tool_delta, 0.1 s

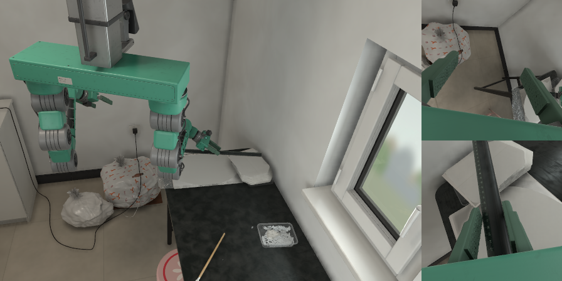R 137 1156 1463, 84 54 -12, -15 1 -99, 33. L -528 980 1603, 44 67 59, 89 -39 -22, 104. Base. Camera 1264, 4 59 80, 100 -8 0

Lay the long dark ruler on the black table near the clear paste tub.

R519522522489499510488 L500500500 B500500500
